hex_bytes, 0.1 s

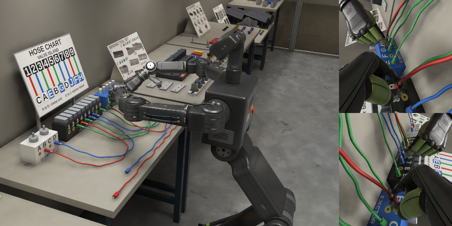R -213 871 2026, -61 77 20, -36 -4 -93, 0, tips 11 36 123, 16 59 125, 7 45 63, -10 43 56, -22 42 51. L -271 866 1872, -59 76 26, -36 4 -93, 1, tips 12 -35 124, 16 -57 125, 7 -45 62, -10 -43 56, -22 -42 51. Base. Camera 1804, 2 43 90, 100 -5 0

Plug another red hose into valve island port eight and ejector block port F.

80780880C800800800FFF7FC7E780C80081A80D800800800800800800800800800807805806800800800FFF80481D80F7FF7C9813800800800800800800800800800800800800
